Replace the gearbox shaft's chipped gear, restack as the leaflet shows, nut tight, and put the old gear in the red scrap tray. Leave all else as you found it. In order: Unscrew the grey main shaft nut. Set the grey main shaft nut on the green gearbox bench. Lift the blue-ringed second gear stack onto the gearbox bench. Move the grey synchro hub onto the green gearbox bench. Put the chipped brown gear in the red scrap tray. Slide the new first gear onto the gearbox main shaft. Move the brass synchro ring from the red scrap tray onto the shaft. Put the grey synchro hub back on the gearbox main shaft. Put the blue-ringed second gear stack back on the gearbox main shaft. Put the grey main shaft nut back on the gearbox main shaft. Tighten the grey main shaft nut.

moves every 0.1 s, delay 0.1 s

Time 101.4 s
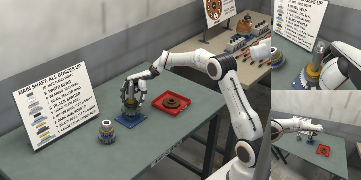C533 R499770645480590462412500547050t521517677i521614678m509563590r486560580l469559573e592678574

R501472499t500496500i500505500m500498510r500498506l502496506
R500462500m500500508r500496506l501498507
R500455500t500501500m500501506r500498505l501499505
R501454499l500501504
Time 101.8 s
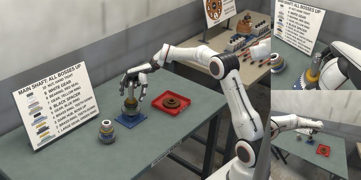C533 R499756645480591463412500547059t521511677i521621678m509561603r486556588l470555580e594675571

R501458499r500500503l500500503
R500466498500499500500r500501502
R497474496r500501502
R493482489501497499500
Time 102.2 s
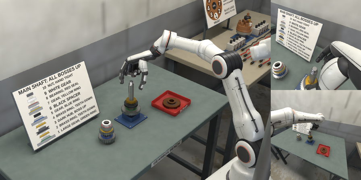C533 R498740645480591463412500547058t521512677i521621678m509562605r486556592l469556584e595673569

R489488482503495499500
R482495473504493498500l501500500
R477501465505492498500r500500501
R473509460506491498500
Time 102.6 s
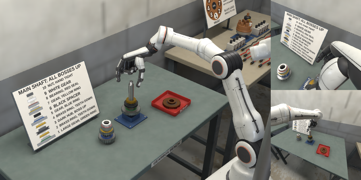C533 R492736636485593466408500540058t521512677i521621678m509562605r486557593l470556584e593671564

R472515456506490498500
R471520455506490498500
R472522456506490498500
R474526459506490499500
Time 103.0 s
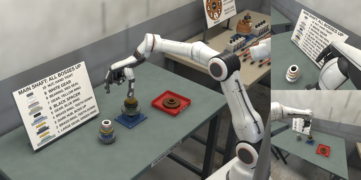C533 R480744618493596473403500526058t521512677i521621678m509562605r486557594l470556584e588669557

R476529463506492500500
R482529471504494500500
R488527479503495500500
R493522488
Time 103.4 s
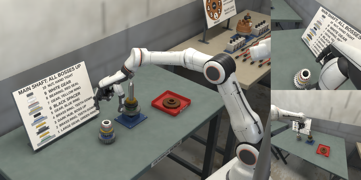C533 R471757604498598480401501514058t521512677i521621678m509562605r486557594l470556584e583670554

R498516494501499501500
R501508498
hold
R501499500
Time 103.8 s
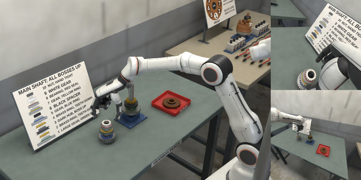C533 R469763601498598481401500512058t521512677i521621678m509562605r486557594l470556584e582671554

hold
hold
Rt500497500i502504501m499500506
Rt500489501i505513501m498503529
Rt500479500i508517501m498532559
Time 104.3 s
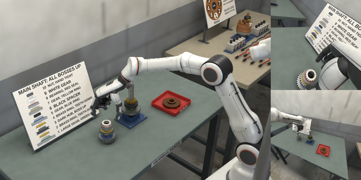C533 R469763601498598481401500512064t521508677i523626679m508561614r486557594l470556584e582671554

Rt500477498i509522498m500576563
Rt500484498i508515498m502574541
Rm502551514
Rm501523501
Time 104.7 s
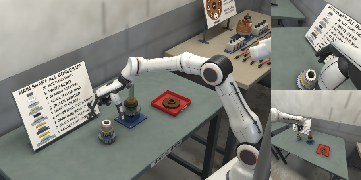C533 R469763601498598481401500512136t521485675i533649677m509638678r486557594l470556584e582671554

hold
hold
R502507500t500507502i500498501m500498500
R502516500t500513502i500492501m500491500
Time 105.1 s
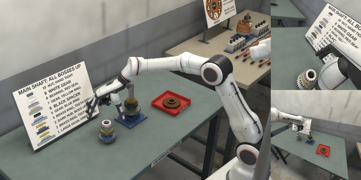C533 R469764602497598481401500512136t521486676i534648677m509648678r486557594l470556584e582671554

R502527500t500515501i500488501m500489500
R501533501t500511500i500488500m500489500
R502539500t500502499i500490499m500490499
R502540499t500505501i500497501m500495500r500500499l500500499
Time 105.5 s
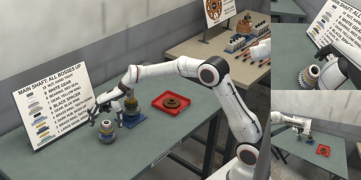C533 R469778602498598481401500512111t521501677i534633678m509634678r486557594l470556584e578674557

R502533499t500502500i500499500m500499500r499500500l500500501
R502525500t500503500i500498500m500498500l500500501
R501517500t500513500i500490500m500492500r500501497l500500498
R501511500t500499500i500501500m500498500r500501500l501500500
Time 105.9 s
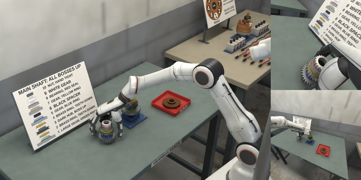C533 R469791602498598481401500512102t521506677i534629678m509630678r486557593l470556585e575678560

R501505500i500502500
Rr500500502l500500501
Rt500497499
hold
Ri500499500m500497500
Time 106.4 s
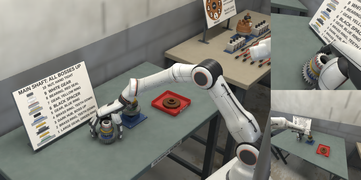C533 R469792602497598481401500512106t521503677i534630678m509630678r486557594l469556585e575679560

R501499499t500506500i500493500m500492500
Rt500512500i500489500m500488500
Rt500513500i500489500m500488500
Rt500512500i500489500m500488500
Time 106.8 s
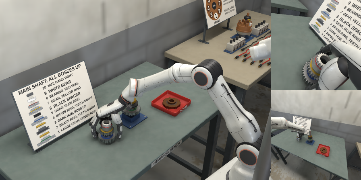C533 R469792601497598481401500512085t521513677i534620678m509619678r486557594l469556585e575679560

R502499499t500510500i500489500m500490500
Rt500504500i500499500m500498499
Rt501519498i499494499m500491497r500500497l501500497
Rt502533495i498487498m500485496r500500496l501501496
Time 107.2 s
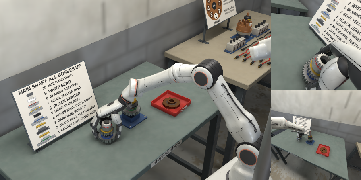C533 R469792601497598481401500512079t521516677i534616678m509616678r486557593l470556584e575678560

Rt503537494i498483498m500481496r500500496
R501498500t503539493i499480498m500478495r500500496l501501496
Rr500500496
Rr500501496l501501497
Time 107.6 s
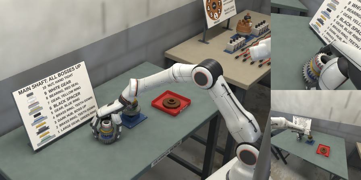C533 R469792601498598481401500512076t522517677i534615678m509615678r486557588l470557579e575678560

Rr500501496l500501497
hold
R501496500r499501496l500501497
R501493500
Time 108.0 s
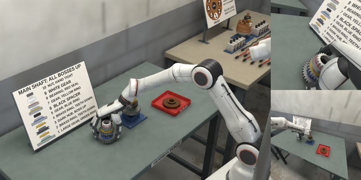C533 R469792601498598481401500512076t521517677i534615678m509615678r486558584l470558576e575678560

R501488500r499501497l500501497
R501484500
R501485500r500502498
R501487501
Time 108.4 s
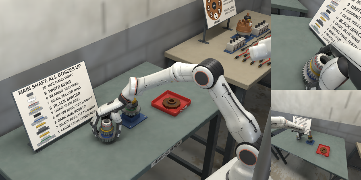C533 R469789601498598481401500512076t521517677i534615678m509615678r486559581l469559573e576677559

hold
hold
R502488500
R501480500
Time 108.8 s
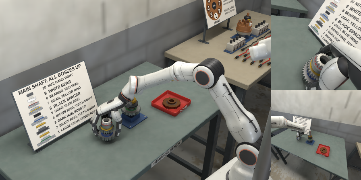C533 R469788601498598481401500512076t521517677i534614678m509615678r486560580l469559573e576677559

R501471501
R502466502
R504460505
R506454507500501500500
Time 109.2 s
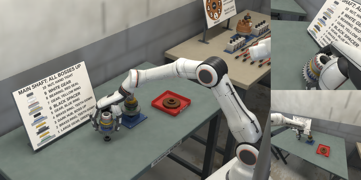C533 R469776602497598481401500512076t521517677i534614678m509615678r486560580l469559573e580673556

R508451510
R510451512499501500500
R512453516499502500500
R513454518500502500500t504540493i497482498m499479496r500501499
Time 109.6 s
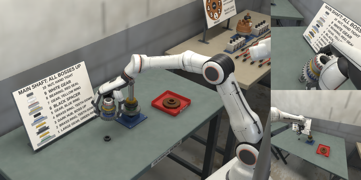C533 R473757607497598481401500515076t521517677i534614678m509615678r486560580l469559573e585669554

R515456521500502500500
R517457523499503499500
R519461526499503499500
R521463529500503500500
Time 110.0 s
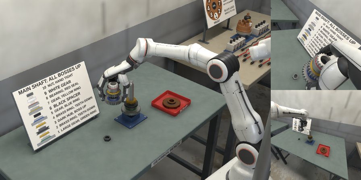C533 R480740617496598481402500519076t522517677i533615678m508615679r486561580l469559572e589668556

R523467531500504500500
R523470532500504500500
R523476533500504500500
R524481533500504500500
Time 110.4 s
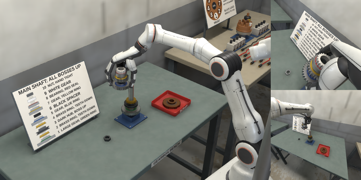C533 R489729631495598481403500525076t522517677i533615678m508615679r486561580l469559572e592669560

R522488530500504500500
R519493526500503499500
R515500520500502499500
R511504513500502500500
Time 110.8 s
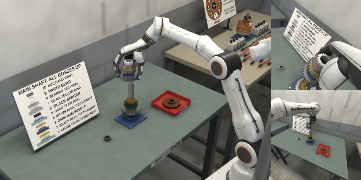C533 R497728643495598481404500530076t522517677i533615678m508615679r486561580l469559572e593671565

R507507507
R505506503
R503502501501500500500
hold
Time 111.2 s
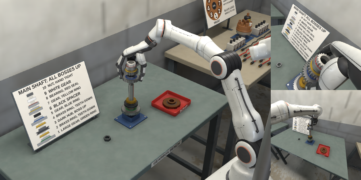C533 R499733645494598481405500531076t522517677i533615678m508615679r486561580l469559572e594672566

R501494499
hold
Rt502539492
hold
R501498499
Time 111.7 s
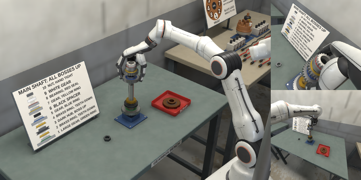C533 R499733645494598482405500531076t522517677i533615678m508615679r486561580l469559572e594671566

R501503498
R501508498
R501509499
R502510500
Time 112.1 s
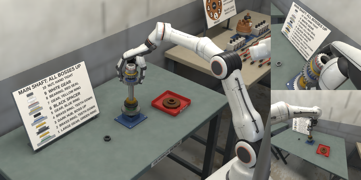C533 R498737645494598482405500531076t522517677i533615678m508615679r486561580l469559572e593671566

R502510499
R502510499
R501510499
R501510500
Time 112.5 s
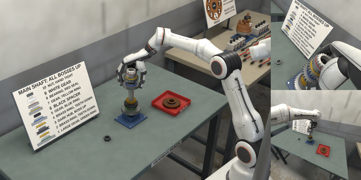C533 R499744645494598482405500531076t522517677i533615678m508615679r486561580l469559572e593672566

R501510500
R501510500
R501510500
R501510499
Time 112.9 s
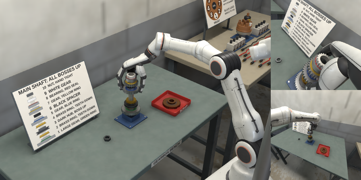C533 R498750645494598482405500531076t522517677i533615678m508615679r486561580l469559572e593672567

R501510500
R501510499
R501510499
R501510500
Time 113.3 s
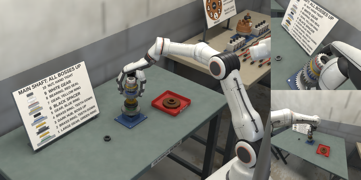C533 R498757645494598482405500531076t521517677i533615678m508615679r486561580l469559572e592673568

R501509500
R502507499
R501505499t501539492m501479494
R501501500
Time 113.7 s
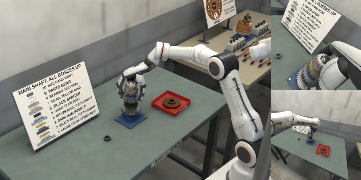C533 R498762645494598482405500531076t521517677i533615678m508615679r486561580l469559572e592674569

R501498500
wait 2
R501500499t501520498i499491499m500489498
Rt500499500i500499500m500499500
Ri500501500m500501500
Rt500499500i500502500m500502500
Rt500499500i500502500m500502500
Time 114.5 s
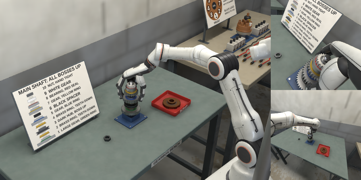C533 R498763645494598482405500531081t521514677i534617678m509617679r486561580l469559572e592674569

R502499499t500498500i500503500m500503500
R502494499t500493500i500508500m500508500r500500504l501498503
R501487499t501489500i500512500m500512500r500499506l501496505
R501477500t501492500i500509500m500509500r500495507l501498507
R501470500r500497508l500499504
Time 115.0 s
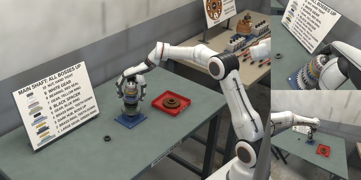C533 R499759645494598482405500531099t521506677i534627679m509627679r486560584l470556576e592673568

R501461500r499500505l500500502
R500456499t500501500r500501505l500500502
R499458497500499500500t500501500r500500503l501500502
R498466495500498500500m500500499l501500502
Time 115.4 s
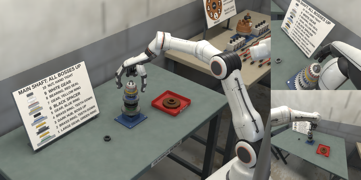C533 R498743645494598482405500531103t521504677i534628678m509629679r486558591l469556580e593671566

R495476492501496499500r500499502l501500502
R493485488501493499500l500500503
R488495481502490499500r500500501
R485503476503487500500
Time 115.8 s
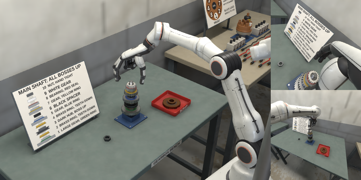C533 R496734641496599483403500523103t521505677i534628678m509629678r486557594l470556583e592671565

R481512469503484500500
R480520467503482500500
R478527465504481500500
R478532465504481500500
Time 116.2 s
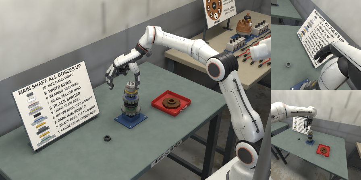C533 R487741628500599488400500499103t521505677i534628678m509629678r486557594l469556584e587673563

R479536466503482501500
R480539467503482501500
R481542468503483502500
R482542470503485502500
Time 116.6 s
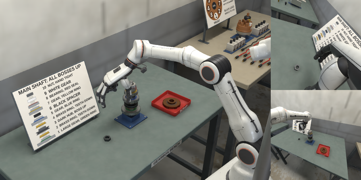C533 R478757614502600495404501471103t521505677i534628678m509629678r486557594l469556584e580676562

R485544474503486502500
R487545477502488502500
R491542483501491502500
R495537488501494501500
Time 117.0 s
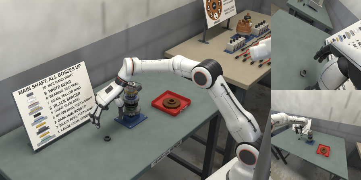C533 R471777603501600499412501452103t521505677i534628678m509629678r486557594l469556584e573682563

R498527495501497501500
R500518498
R501508499
hold
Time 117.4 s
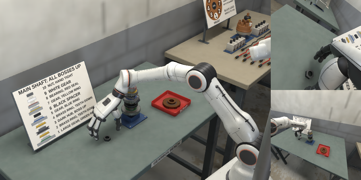C533 R469788601501600500414501448103t521505677i534628678m509629678r486557594l469556584e570685564

hold
hold
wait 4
R502500501t500505500i500496499m500494500
R502501501t500511500i500491499m500489500
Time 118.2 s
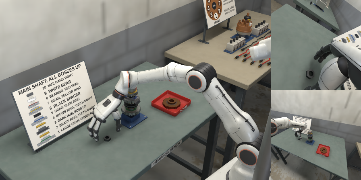C533 R469788601500600500414500448102t521505677i534628678m509629678r486557594l469556584e570685564

R502503500t500512500i500489500m500488500
R501503499t500511500i500487500m500488500
R501502500t500510500i500487500m500488500
R501502500t500509500i500488500m500488500
